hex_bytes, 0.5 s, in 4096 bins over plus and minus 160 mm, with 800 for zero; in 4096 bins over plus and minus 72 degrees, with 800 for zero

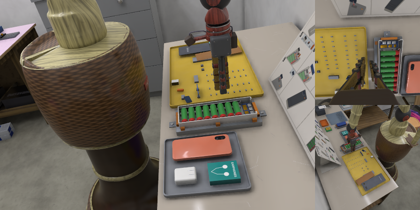R 108 491 731, 0 100 -1, -4 -1 -100, 14. Camera 1314, -11 58 81, 98 19 0

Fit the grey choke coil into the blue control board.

8107E992580F7F5802E4D
